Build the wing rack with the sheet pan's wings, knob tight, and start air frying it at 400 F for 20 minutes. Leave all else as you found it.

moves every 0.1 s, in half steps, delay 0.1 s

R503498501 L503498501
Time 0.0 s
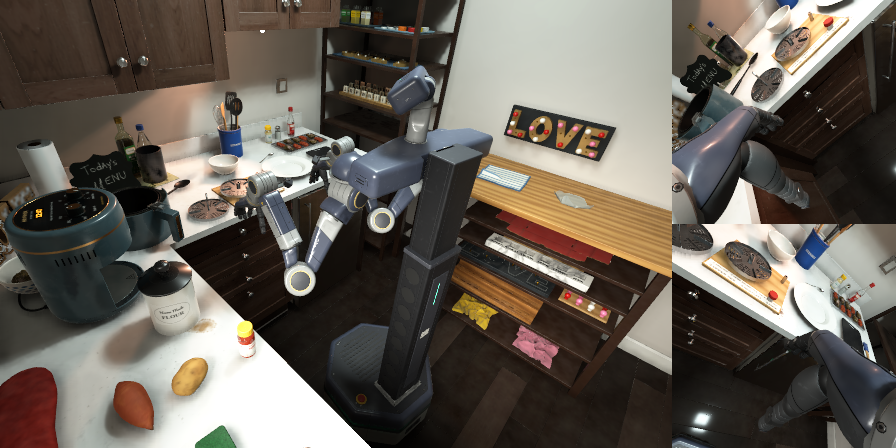C534 R493672571500600500438500578096t515488623i521606624m504606625r487607622l472604602e552674515 L440672500500600500562500422096t515512623i521394624m504394625r487393622l472396602e485681442

hold
Ri501500500r500489501l500498501
R504500498i502500500m501500500r500458494l502476507 L504498498
Rm502500500r502436467l506446496
Rm502500500r503448447l507438468
Ri501500500r502476454l504461454
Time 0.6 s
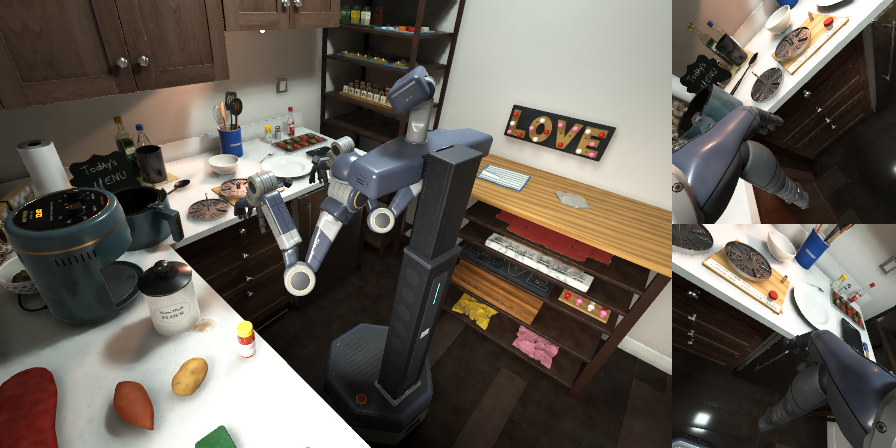C534 R493672571500600500438500578096t515488623i523605624m505606625r488551604l476565606e552674515 L440672500500600500562500422096t515512623i521394624m504394625r487393622l472396602e485681442

R503498501r501496475l502487462
Rr500500493l500501484
Rl501500495
R504494500r500500498 L503494501
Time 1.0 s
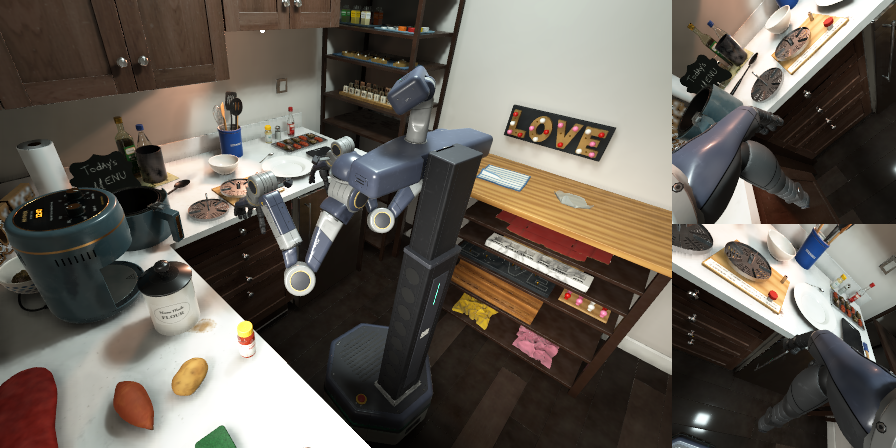C534 R493672571500600500438500578096t515488623i524605624m506606625r490540568l478539562e552674515 L440672500500600500562500422096t515512623i521394624m504394625r487393622l472396602e485681442

R504482500l500500498e500482500 L503480501e500482500
R502464499e502464499 L504464498e503466501
R502452499l500500499e498454501 L504452498e500456500
R504448500e494452501 L504446500e492452498
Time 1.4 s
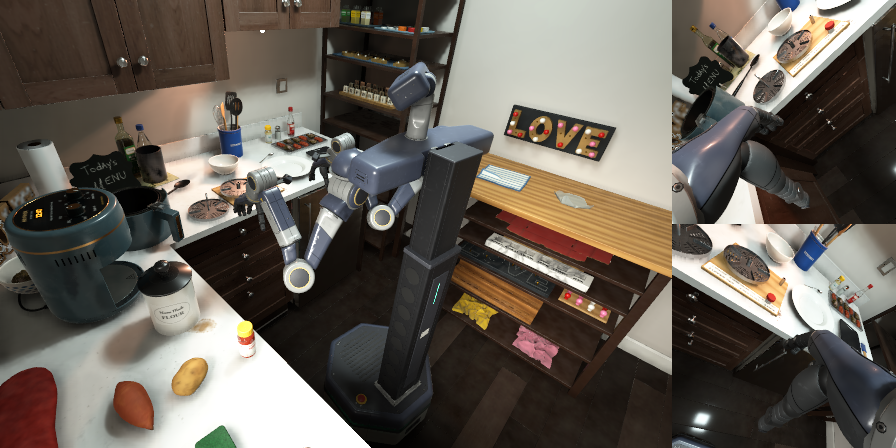C534 R493666571500600500438500578096t515488623i524605624m506606625r490540566l478539560e552667515 L440667500500600500562500422096t515512623i521394624m504394625r487393622l472396602e485674442

R504452500e496456500 L503452501e495454498
R502458499e499458498 L502458499e499458498
R502462499e500460500 L502460499e503462501
R504464498e503464501 L503464501e505464502
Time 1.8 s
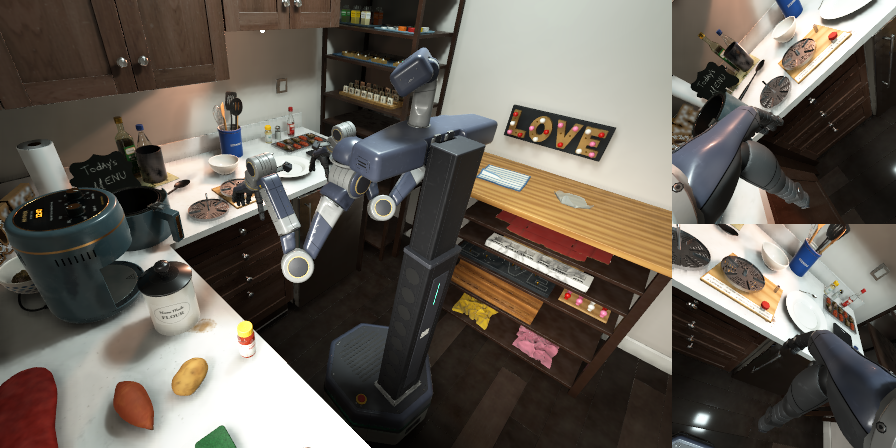C534 R493656571500600500438500578096t515488623i524605624m506606625r490540566l478539560e551657515 L440656500500600500562500422096t515512623i521394624m504394625r487393622l472396602e484664442

R504474500e507470501 L504474500e512472505
L504488500
hold
R503498501
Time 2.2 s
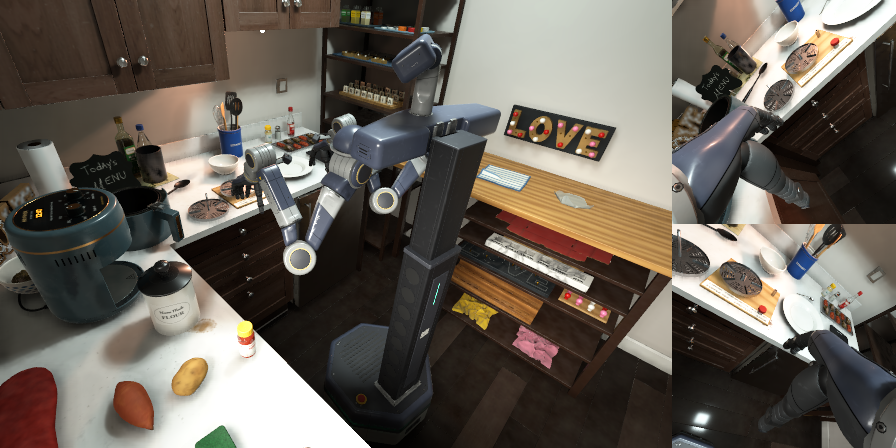C534 R493652571500600500438500578096t515488623i524605624m506606625r490540566l478539560e552654515 L440652500500600500562500422096t515512623i521394624m504394625r487393622l472396602e485661442

hold
hold
hold
R503496501
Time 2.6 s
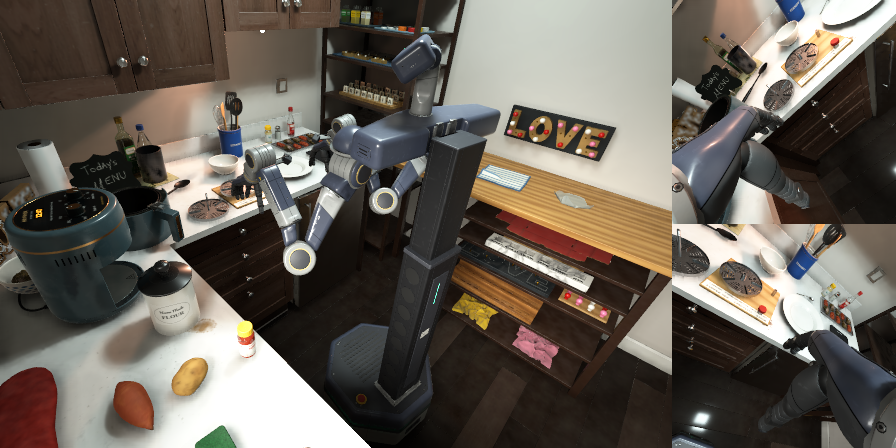C534 R493651571500600500438500578096t515488623i524605624m506606625r490540566l478539560e552654515 L440652500500600500562500422096t515512623i521394624m504394625r487393622l472396602e485661442

R499494503501498502500
R497490506500498504500
R492486511502496508500e493504517
R490482515503494510500e492508527
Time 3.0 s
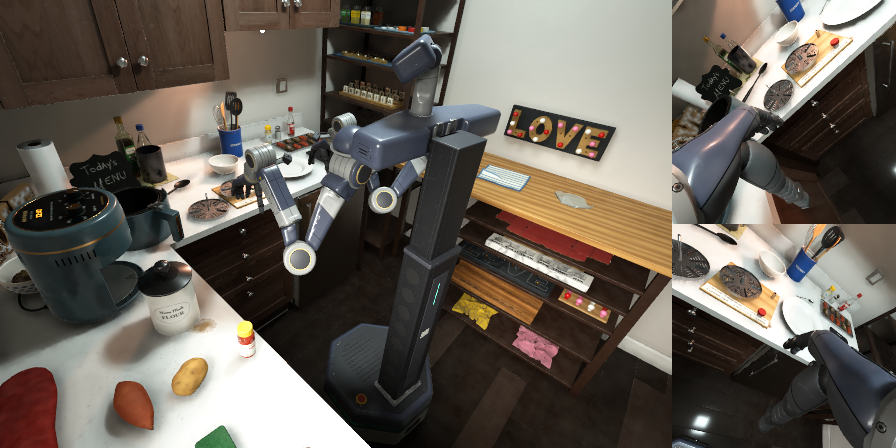C534 R491649572497600501436498577096t515488623i524605624m506606625r490540566l478539560e551654517 L440652500500600500562500422096t515512623i521394624m504394625r487393622l472396602e485661442

R490480519505494509500e489504526
R486476521506492511500e488502529
R483472523507490512500e487504534
R483468527507490512500e486504542
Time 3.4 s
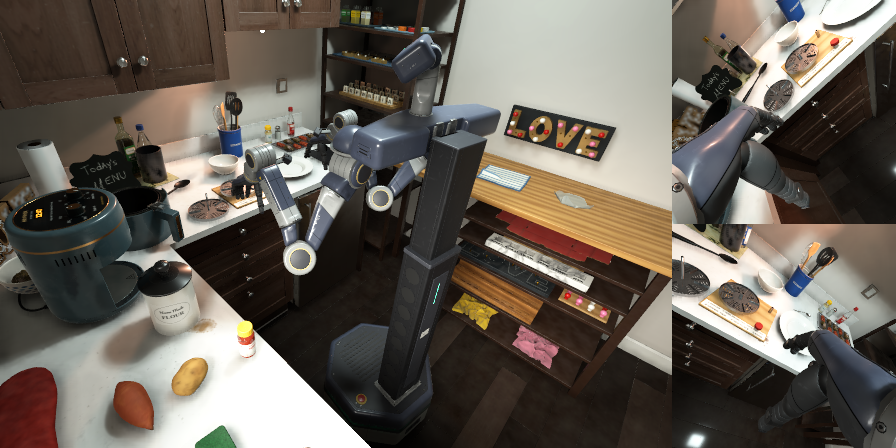C534 R487644577489599505432489573096t515488623i524605624m506606625r490540566l478539560e548655524 L440652500500600500562500422096t515512623i521394624m504394625r487393622l472396602e485661442

R484464529508488514500e486506546
R484462529510484515500e489506551
R485462531512484514500e491508555
R485460531512484514500e491506559
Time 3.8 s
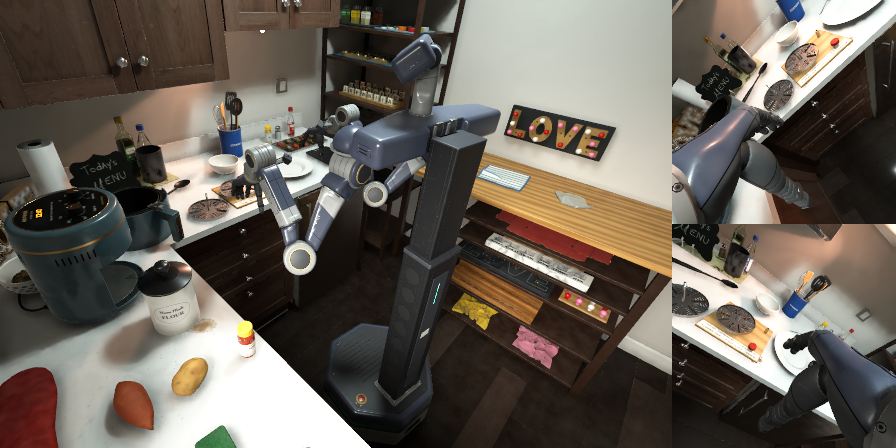C534 R482636584479597510426477564096t515488623i524605624m506606625r490540566l478539560e546656535 L440652500500600500562500422096t515512623i521394624m504394625r487393622l472396602e485661442

R486460530515482515500e495508564
R490462528516480514500e500508568
R492466527517478511500e506508571
R496470527518476509500e510506574
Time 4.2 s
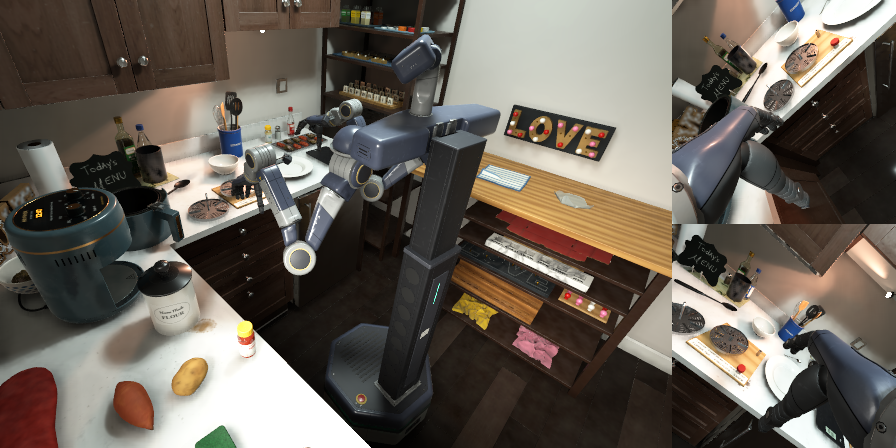C534 R479628591468593518420463548096t515488623i524605624m506606625r490540566l478539560e546658550 L440652500500600500562500422096t515512623i521394624m504394625r487393622l472396602e485661442

R501474527519476506500e515506576
R506478528518478504500e520506576
R511484530517480502500e524504575
R517490536516482501500e531502576
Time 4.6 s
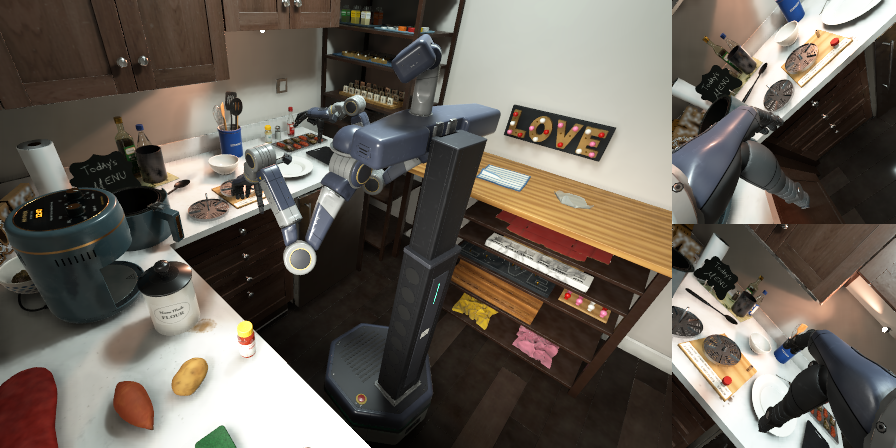C534 R479623598462589525415456528096t515488623i524605624m506606625r490540566l478539560e550659567 L440652500500600500562500422096t515512623i521394624m504394625r487393622l472396602e485661442

R523494542517484498500e537500578
R531500549515486494500e542498575
R540504554514488492500e546494573
R545506555513490491500e554494571
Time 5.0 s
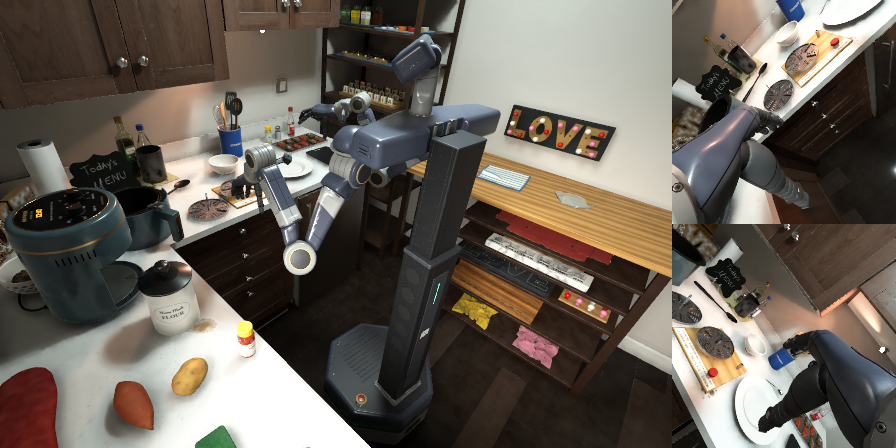C534 R485623609463587532411457513096t515488623i524605624m506606625r490540566l478539560e560658584 L440652500500600500562500422096t515512623i521394624m504394625r487393622l472396602e485661442

R551510557512492489500e559492568
R555516557510494485500e565490563
R561522556509494484500e571490557
R565528554507492483500e576492550
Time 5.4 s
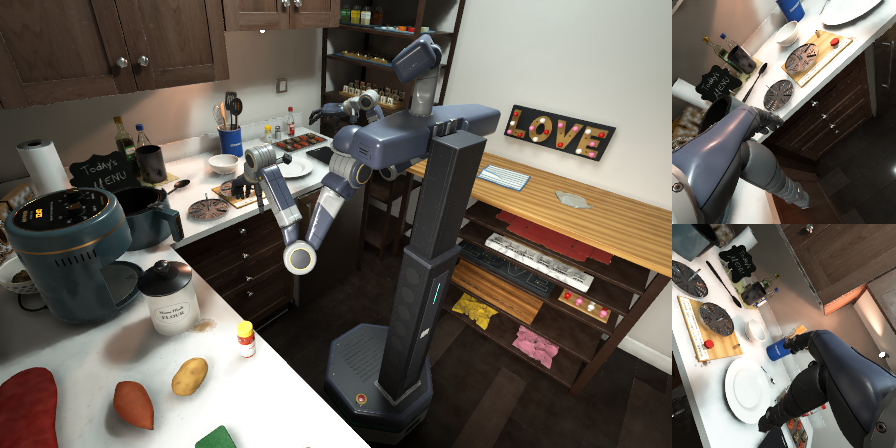C534 R497627621470588538406466504096t515488623i524605624m506606625r490540566l478539560e575656598 L440652500500600500562500422096t515512623i521394624m504394625r487393622l472396602e485661442

R569530549505492484500e580492544
R574532545502494483500e583490537
R576536541500494482500e586490529
R578540536498496483500e587490519
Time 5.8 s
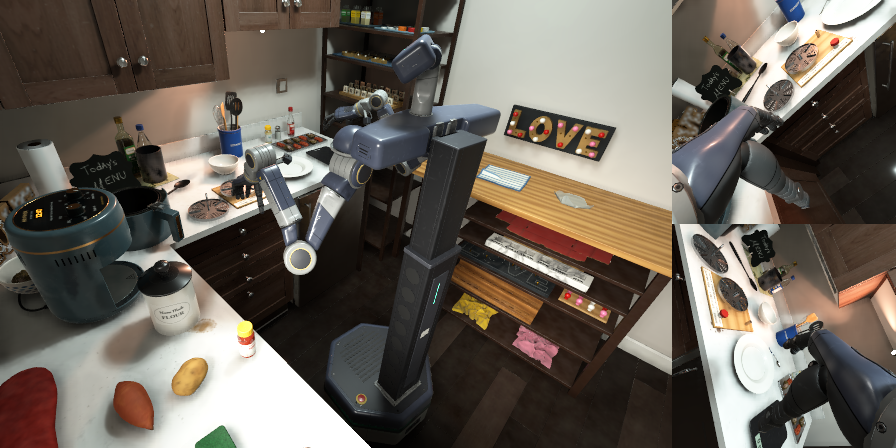C534 R513635631480590538402479498096t515488623i524605624m506606625r490540566l478539560e593655606 L440652500500600500562500422096t515512623i521394624m504394625r487393622l472396602e485661442

R581540529496496484500e586490513
R583540524492496484500e585490507
R583540519490496485500e581488500
R583540515490496485500e580488494
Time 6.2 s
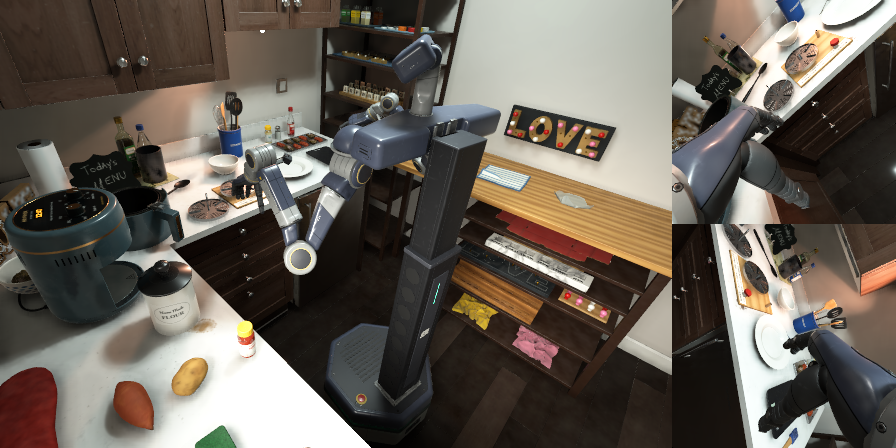C534 R531644637490594533401491496096t515488623i524605624m506606625r490540566l478539560e613653607 L440652500500600500562500422096t515512623i521394624m504394625r487393622l472396602e485661442

R582538509489498488500e578490488
R579536503487498489500e573490484
R576532498486498491500e567490480
R571530494486500494500e562492476
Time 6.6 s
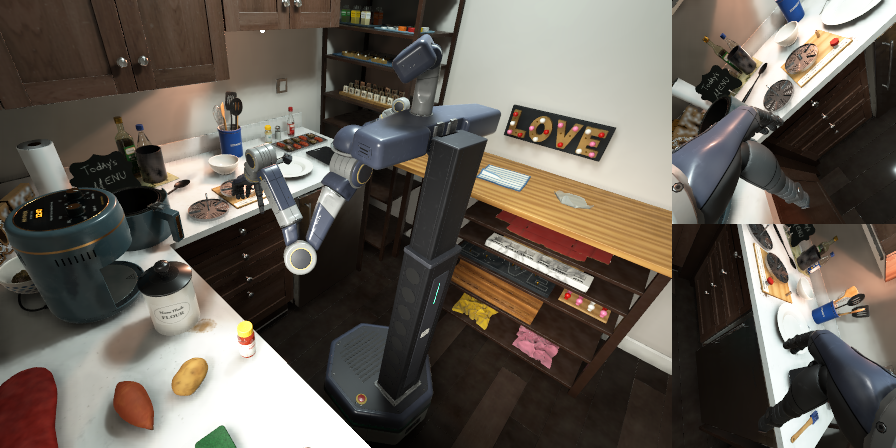C534 R549653637497597524400498494096t515488623i524605624m506606625r490540566l478539560e629651602 L440652500500600500562500422096t515512623i521394624m504394625r487393622l472396602e485661442

R566528492486500494500e557492474
R562526490486500496500e551490473
R556524486486502496500e549492472
R551520484487502498500e541492474
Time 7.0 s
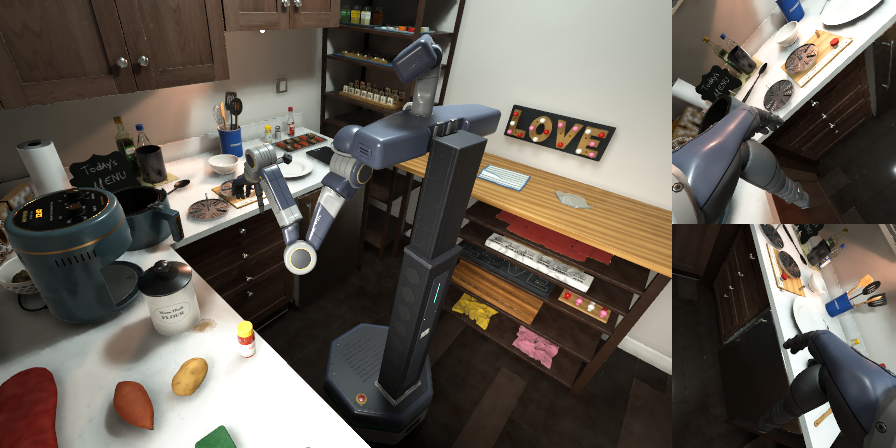C534 R563659635500599513400501495096t515488623i524605624m506606625r490540566l478539560e641649596 L441652500500600500562500422096t515512623i521394624m504394625r487393622l472396602e485661442

R546516485488500499500e536492474
R542514485488500499500e533494476
R535512486488502499500e527494479
R530510489491502500500e522496482
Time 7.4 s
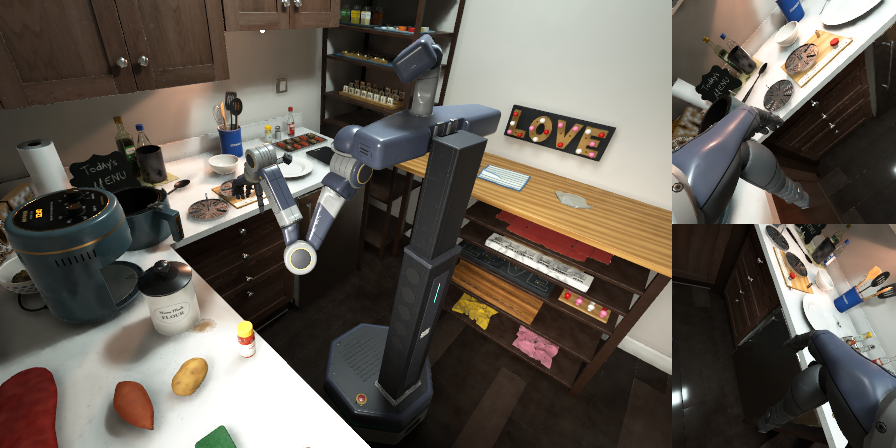C534 R572663631501600504400501496096t515488623i524605624m506606625r490540566l478539560e649648590 L441652500500600500562500422096t515512623i521394624m504394625r487393622l472396602e485661442

R524508490494502501500e517496482
R519506490496500500500e513496486
R514502492496500500500e509498491
R509502495e504498498
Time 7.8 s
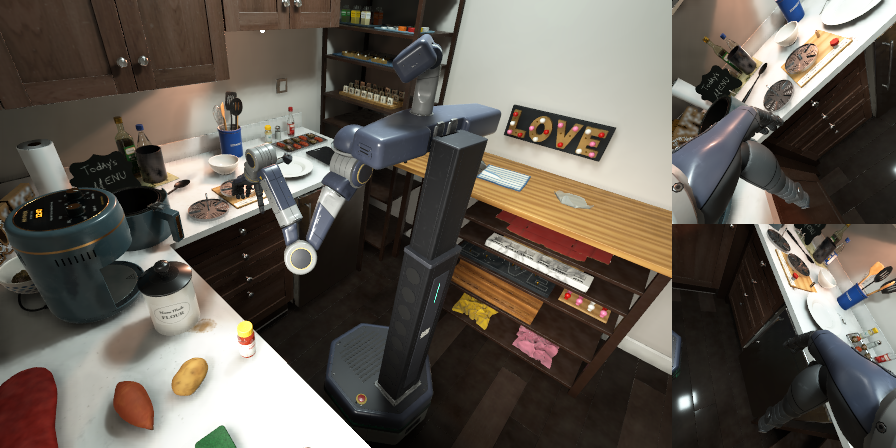C534 R576664629500600500400500496096t515488623i524605624m506606625r490540566l478539560e652647587 L441652500500600500562500422096t515512623i521394624m504394625r487393622l472396602e485661442

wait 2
R501498497
hold
B500500501
B502498506
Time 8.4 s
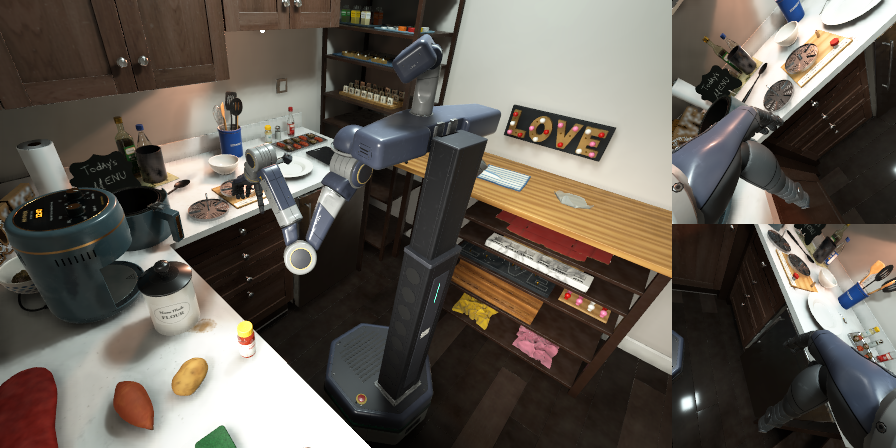C534 R577664629500600500400500496096t515488623i524605624m506606625r490540566l478539560e652647586 L441652500500600500562500422096t515512623i521394624m504394625r487393622l472396602e485661442

B506494514
B511490522
B514487530
B518484538
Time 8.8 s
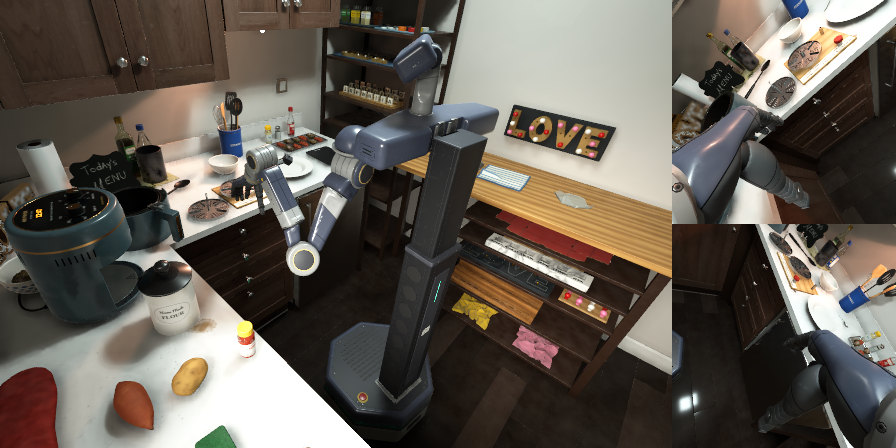C534 R570664633500600500400500491096t515488623i524605624m506606625r490540566l478539560e647647597 L441652497500600500566500425096t515512623i521394624m504394625r487393622l472396602e489661442

B521481546
B524478553
B527476559
B530474564
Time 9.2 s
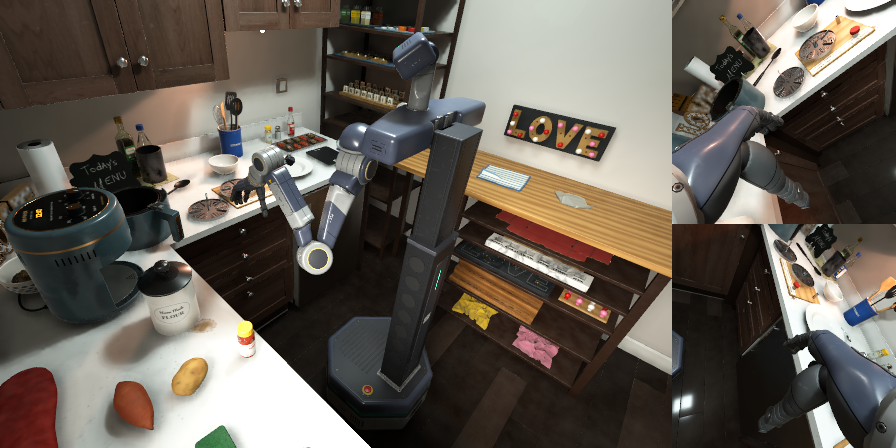C534 R551664645500600500403500476096t515488623i524605624m506606625r490540566l478539560e630647622 L443652491500600500577500436096t515512623i521394624m504394625r487393622l472396602e500661444

B532472568
B534470573
B536469576
B537469578
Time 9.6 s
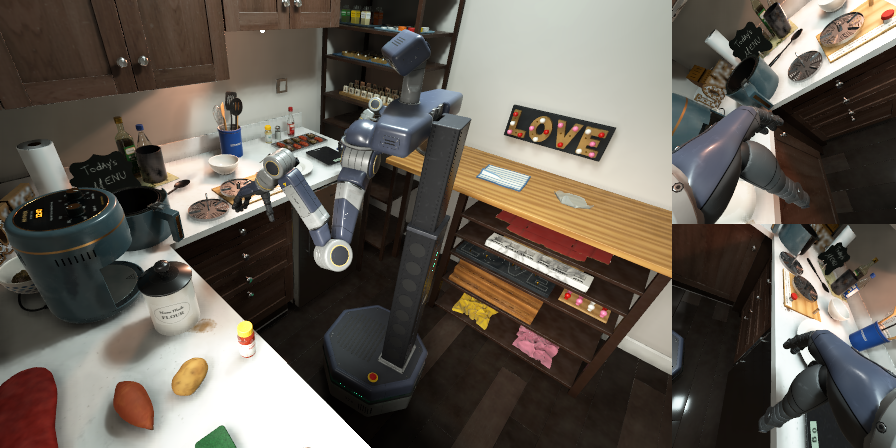C534 R520664656500600500410500456096t515488623i524605624m506606625r490540566l478539560e601647652 L448652483500600500589500454096t515512623i521394624m504394625r487393622l472396602e514661449

B538469579
B538468580
B537468580
B536469578
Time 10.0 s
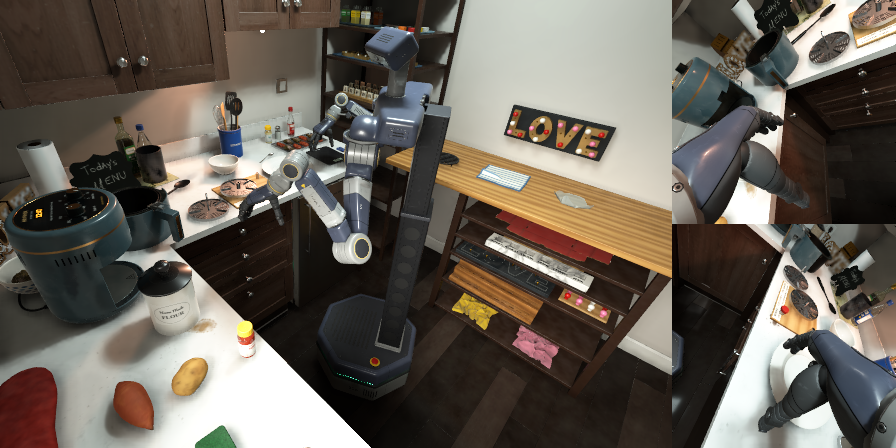C534 R482664660500600500424500435096t515488623i524605624m506606625r490540566l478539560e562647676 L456652475500600500597500477096t515512623i521394624m504394625r487393622l472396602e528661458

B535470575
B534471572
B532472568
B530474563
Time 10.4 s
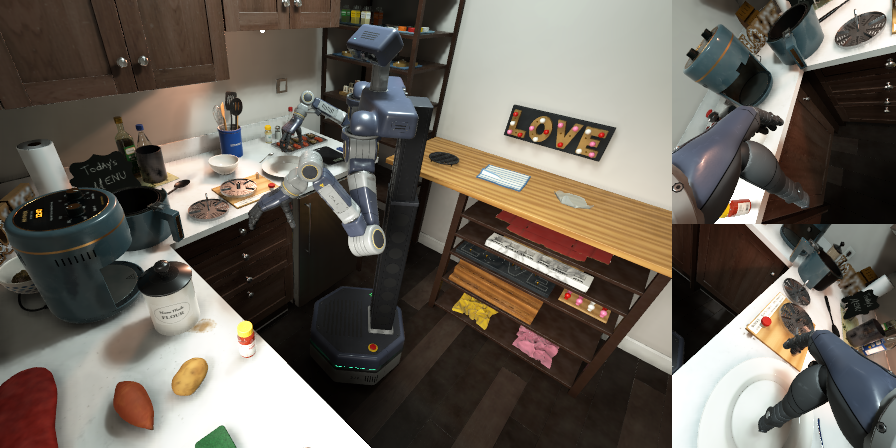C534 R447664656500600500441500419096t515488623i524605624m506606625r490540566l478539560e523647689 L464652469500600500600500500096t515512623i521394624m504394625r487393622l472396602e538661469

B527477558
B524479551
B520482544
B516485537
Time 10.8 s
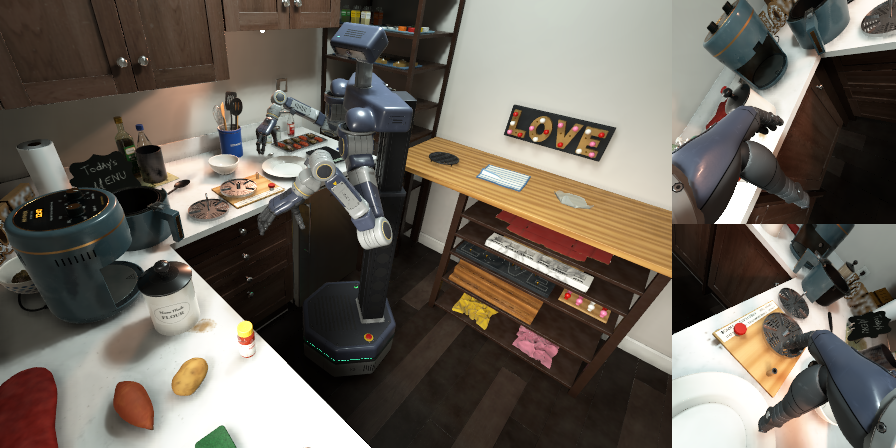C534 R422664647500600500456500410096t515488623i524605624m506606625r490540566l478539560e493647693 L471652466500600500598500518096t515512623i521394624m504394625r487393622l472396602e544661478

B513488530
B510491521
B506494512
hold
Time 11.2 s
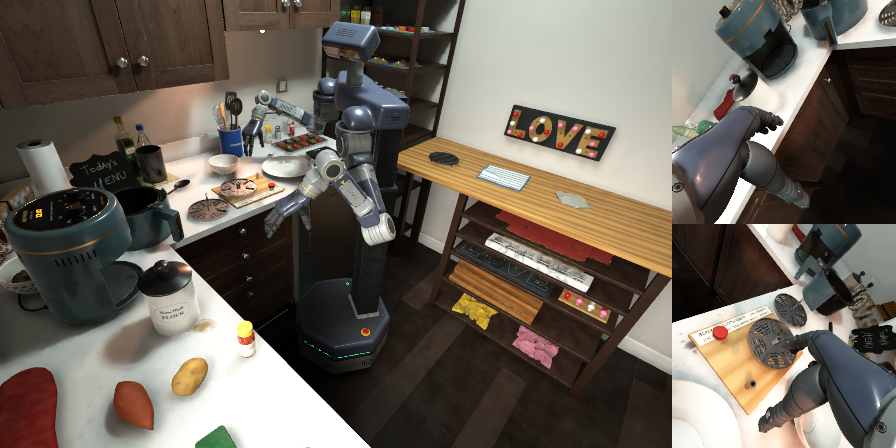C534 R411664641500600500463500407096t515488623i524605624m506606625r490540566l478539560e480647693 L475652465500600500597500526096t515512623i521394624m504394625r487393622l472396602e546661483

hold
hold
hold
hold
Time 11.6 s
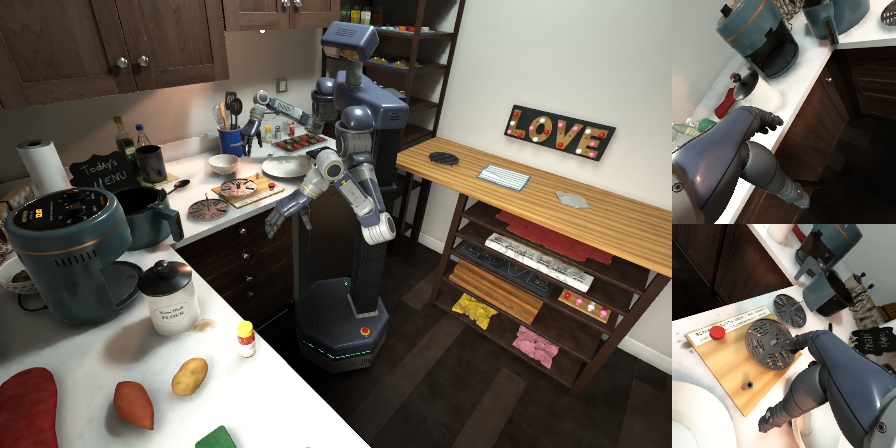C534 R411664641500600500464500407096t515488623i524605624m506606625r490540566l478539560e480647693 L475652465500600500597500526096t515512623i521394624m504394625r487393622l472396602e546661483

hold
hold
hold
hold
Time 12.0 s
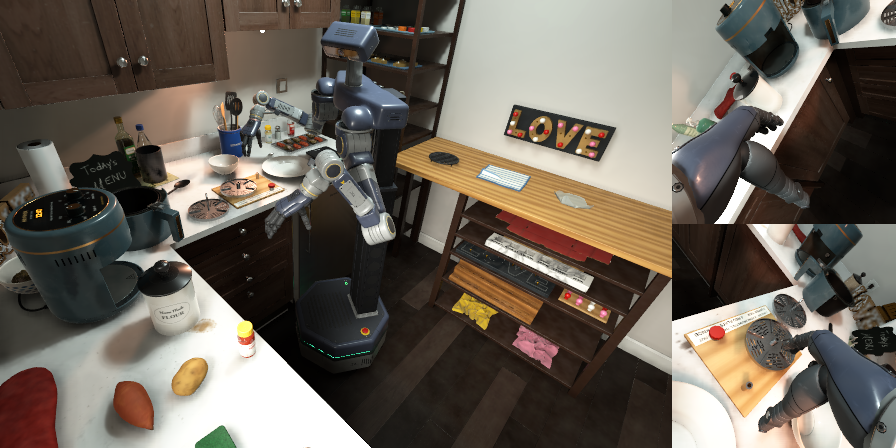C534 R411664641500600500464500407096t515488623i524605624m506606625r490540566l478539560e480647693 L475652465500600500597500526096t515512623i521394624m504394625r487393622l472396602e546661483

R505516497t500505501i500492501m500495500
R506538494t500512501i500485501m500488500
R506560494i500486501m500488500
R504572495t500513500i500489500m500488500
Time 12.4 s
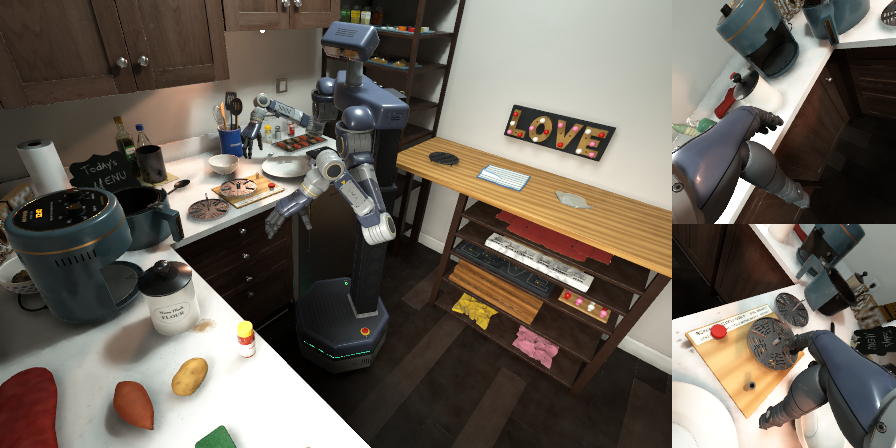C534 R411670640500600500464500407086t515496624i524594626m506598625r490540566l478539560e483652690 L475652465500600500597500526096t515512623i521394624m504394625r487393622l472396602e546661483

R504562498t500513500i500489500m500488500e525528482
R503542501t500514500i500489500m500488500e518516491
R503520501t500513500i500489500m500488500e509508495
R503506501t500512500i500488500m500488500
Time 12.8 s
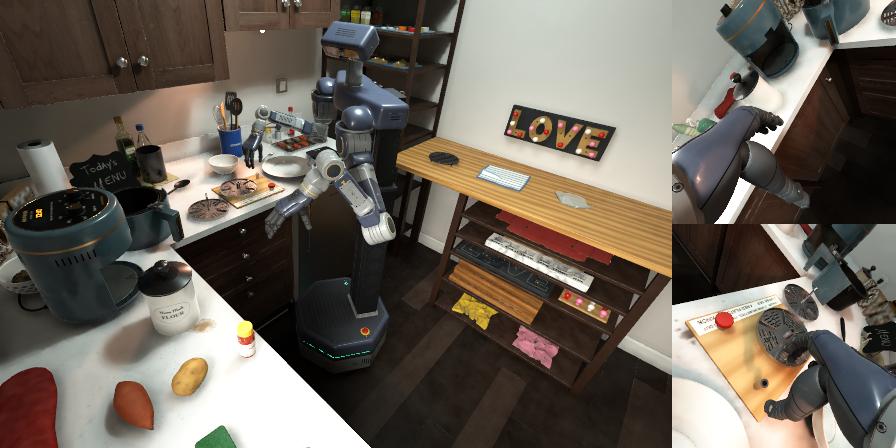C534 R412682639500600500464500407056t515511624i524581626m506584625r490540566l478539560e486657687 L475652465500600500597500526096t515512623i521394624m504394625r487393622l472396602e546661483

Rt500510500i500495500m500488500
Rt500507500i500494500m500495500
Rt500502500m500495500
Rt500498500i500498500m500499500
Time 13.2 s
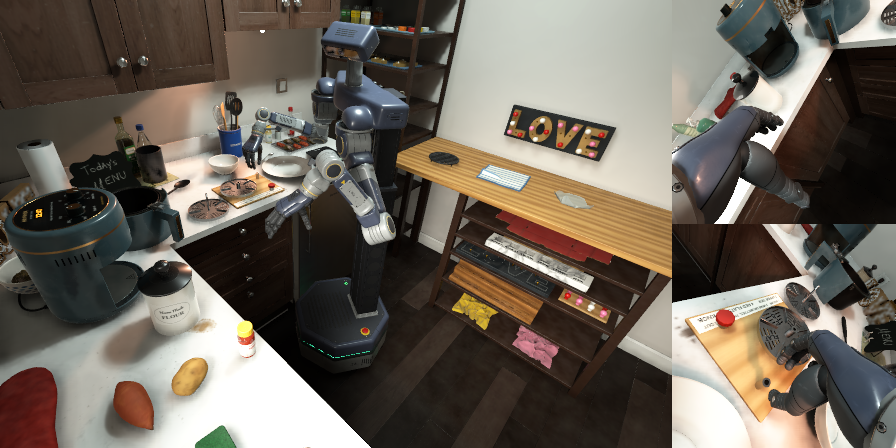C534 R412683639500600500464500407035t515522624i524572626m506572625r490540566l478539560e487657687 L475652465500600500597500526096t515512623i521394624m504394625r487393622l472396602e546661483

R503498501t500505499i500496499m500495499r500501499l501500499
R503496501t500502500i500499500m500499500r500501500l501500500
Rt500505499i500497499m500498499
Rt500499500i500502500m500501500r500500501
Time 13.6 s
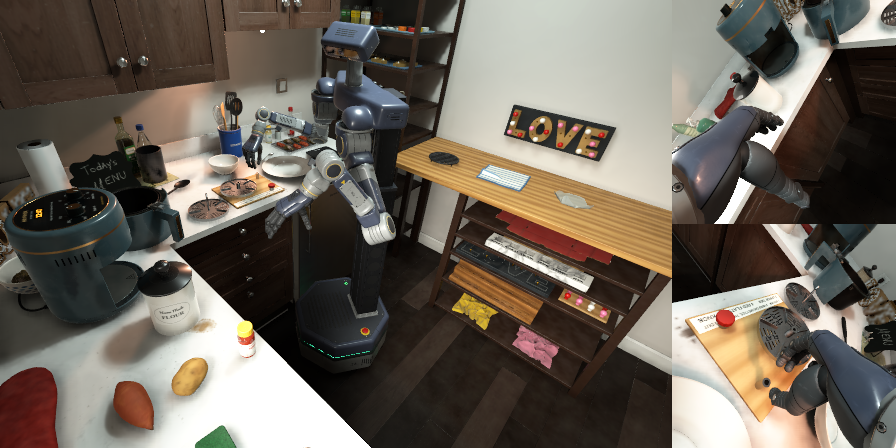C534 R412682640500600500464500407029t515525624i524569625m506569625r490540566l479539559e487657687 L475652465500600500597500526096t515512623i521394624m504394625r487393622l472396602e546661483

R503500501
Rt500498501
R503506501t500501500i500499500m500499500
R503520501t501509498i500495499m500496499r500500498l500500498
R504536503t500504500i500499500m500499500r500500499l499500500
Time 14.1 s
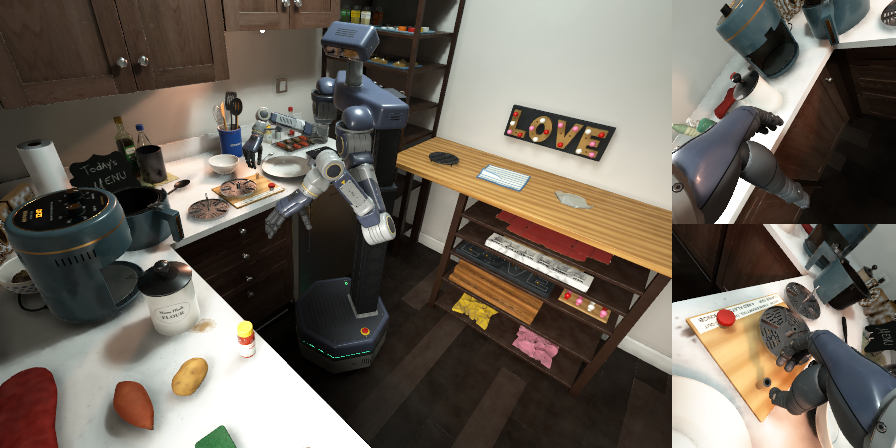C534 R412685640500600500464500407028t515526624i524568625m506568625r490540566l479539559e487658687 L475652465500600500597500526096t515512623i521394624m504394625r487393622l472396602e546661483

R504548503t501509498i499497499m500496499r500500498l500500498
R503548501498500501500t500499501i500500501m500500501r500500501l500500501
R503538501t499496501i500501501m500501501
R503524501
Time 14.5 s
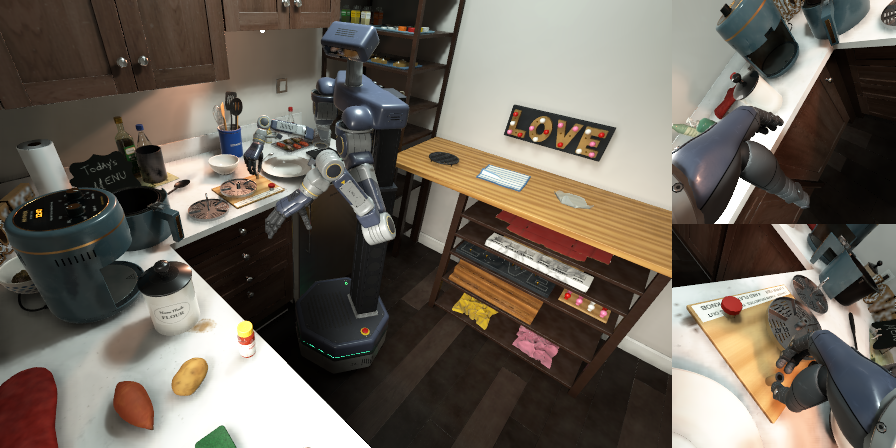C534 R412695640500600499464499407023t516529624i523567625m506567625r490540566l479539559e491662683 L475652465500600500597500526096t515512623i521394624m504394625r487393622l472396602e546661483

hold
Rt500498500
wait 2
Rt500505500i500494500m500495500
Rt500505500
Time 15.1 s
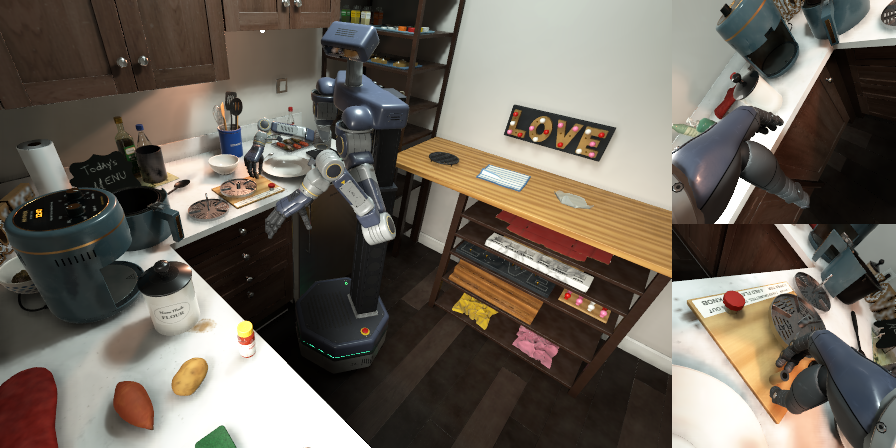C534 R412696640500600500464499407028t515525624i523568626m506568625r490540566l479539560e491662682 L475652465500600500597500526096t515512623i521394624m504394625r487393622l472396602e546661483

Ri500494500m500495500
Rt500504500i500494500m500495500
Rt500504500i500494500m500495500
Ri500493500m500495500
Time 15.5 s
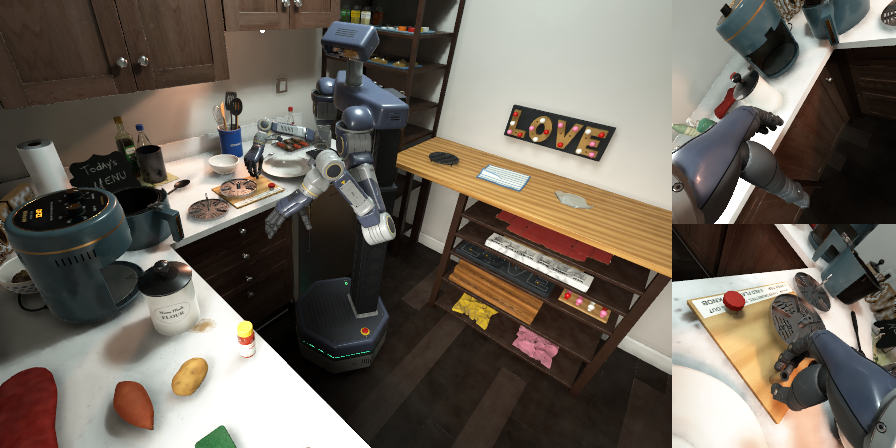C534 R412696640500600500464499407015t515531624i524560626m506561626r490540566l479539560e491662682 L475652465500600500597500526096t515512623i521394624m504394625r487393622l472396602e546661483

Rt500504500i500493499m500495500
Rt500499500i500498499m500495500
Rm500494500
Rt501507498i499496498m500498498
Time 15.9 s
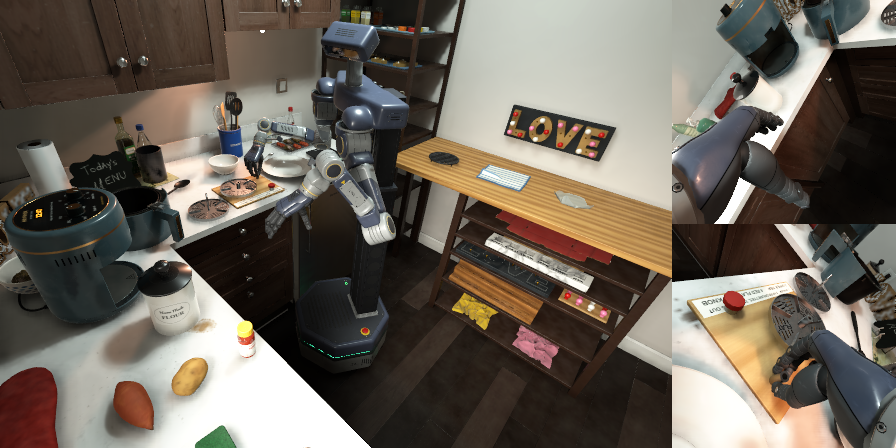C534 R412696640500600500464499407009t515532625i524556626m506556626r490540566l479539560e491662682 L475652465500600500597500526096t515512623i521394624m504394625r487393622l472396602e546661483

Rt501513496i499493498m500497497r500500497l501500498
Rt501514496i499493498
Rt501512497m500496498r500500497l501500497
Rt501510497i498493498r500500497l501500497
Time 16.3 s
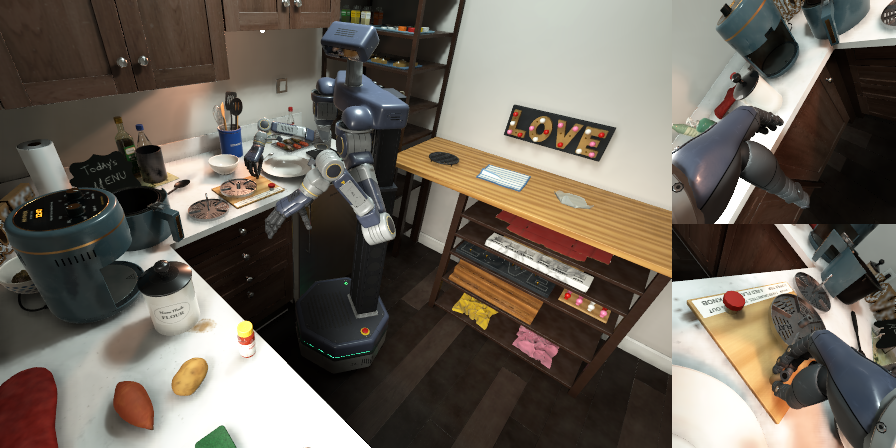C534 R412696640500600500464500407007t515534624i525555626m506556625r490540564l479539558e491662682 L475652465500600500597500526096t515512623i521394624m504394625r487393622l472396602e546661483

Rr500500497
Rr500500497l500500498
Rt502510497r500500497l500500498
hold
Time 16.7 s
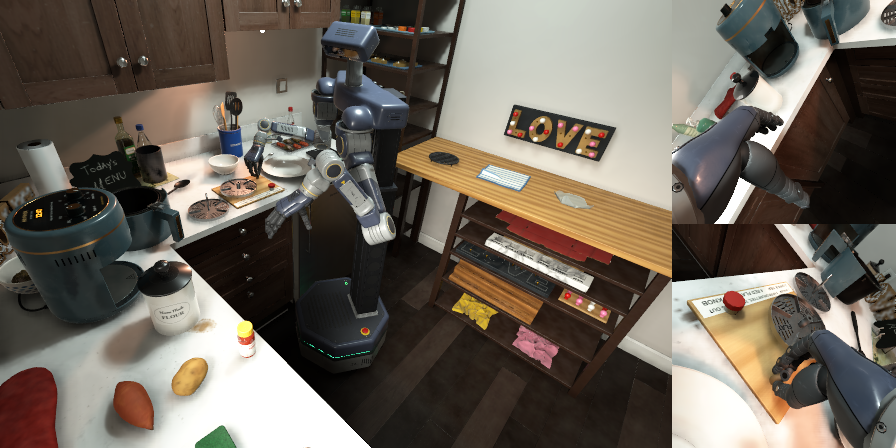C534 R412696640500600499464499407007t515534624i524555626m506556625r490540560l479539554e491662682 L475652465500600500597500526096t515512623i521394624m504394625r487393622l472396602e546661483

R501490502r500501497l500501498
R503472501e494486514
R503446501
R501418502r499501499l500501499
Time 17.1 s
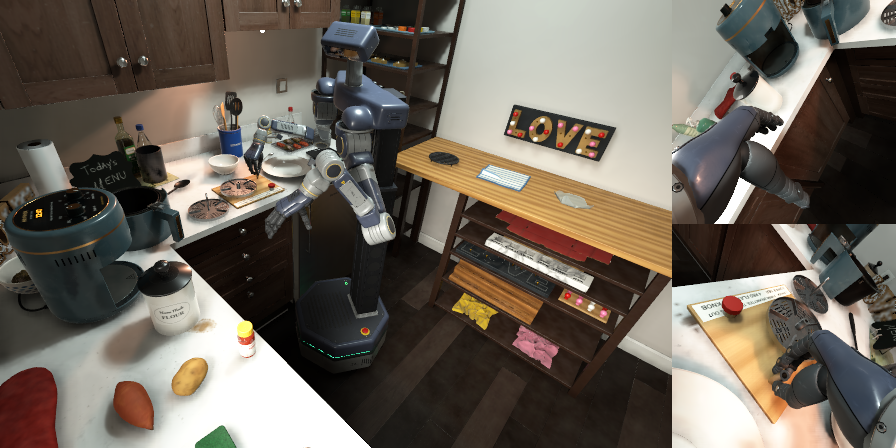C534 R412689640500600500464499407007t515534624i524555626m506556625r490541557l479540552e490660685 L475652465500600500597500526096t515512623i521394624m504394625r487393622l472396602e546661483

R495404487t502512496i498492497m500495497l500501499
R486404465t502514496i498491497m500494497r500501499e439454526
R473428437t502515495m499493497r500501499l500501499
R462466411i497491496m499493497
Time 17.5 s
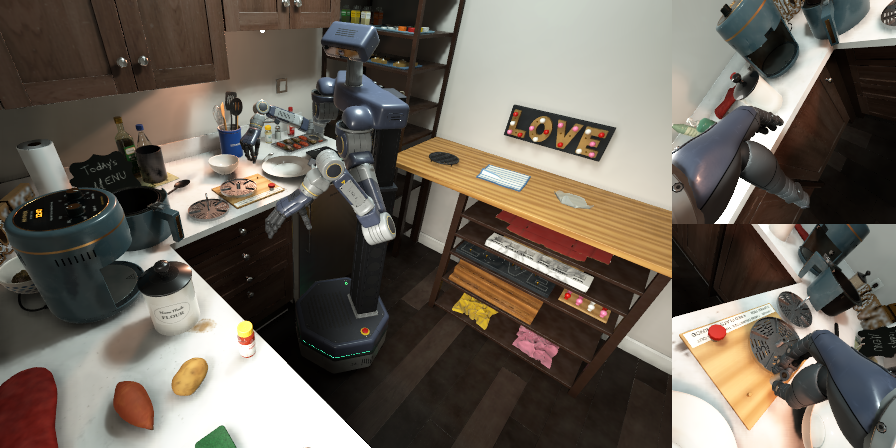C534 R409670632500600500464500407006t515534624i525555626m506556625r490542556l478541551e477651690 L475652465500600500597500526096t515512623i521394624m504394625r487393622l472396602e546661483

R455492397r500502499
R452498392i497491496
R452500392e412478458
R453500394
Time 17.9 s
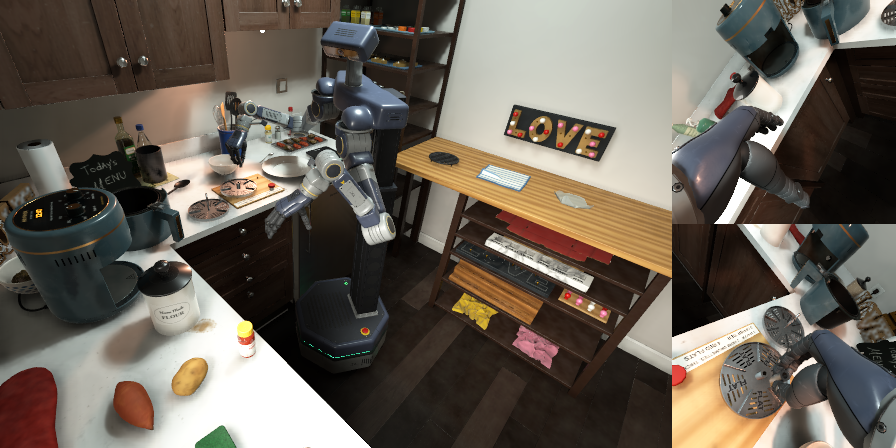C534 R398669608500600500464500407006t515534624i524555626m506556625r490543556l478542551e456647682 L475652465500600500597500526096t515512623i521394624m504394625r487393622l472396602e546661483

R454500396
R453500394501502502500
R450500393
R451500395e434470422
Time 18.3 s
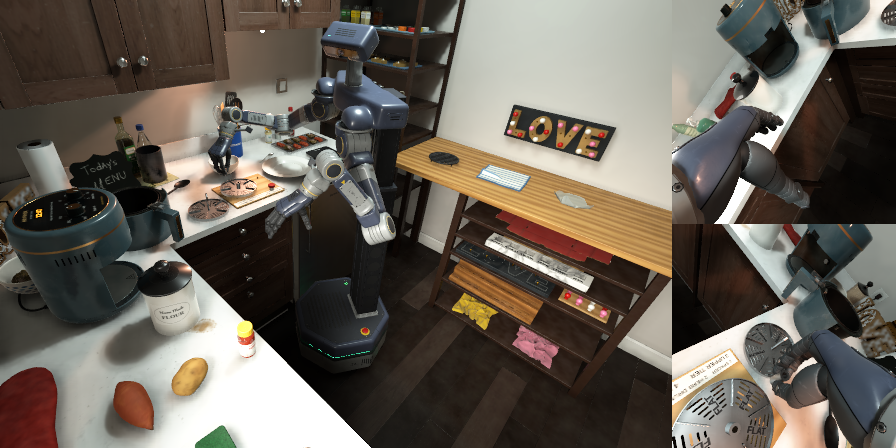C534 R386669584501600501463501407006t515534624i524555626m506556625r490543556l478542551e439641667 L475652465500600500597500526096t515512623i521394624m504394625r487393622l472396602e546661483

R454502400e444470421
R457506407e457476419
R468514431
R484526465
